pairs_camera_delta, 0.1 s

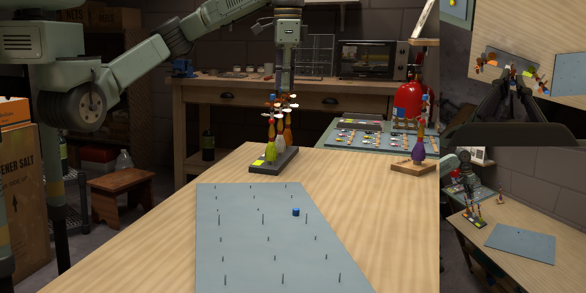R 157 -152 1044, 0 97 25, -5 25 -97, 11. Base. Camera 310, 0 -97 -25

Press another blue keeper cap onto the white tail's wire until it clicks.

position x=+0 y=+8 z=+2 grip=-11
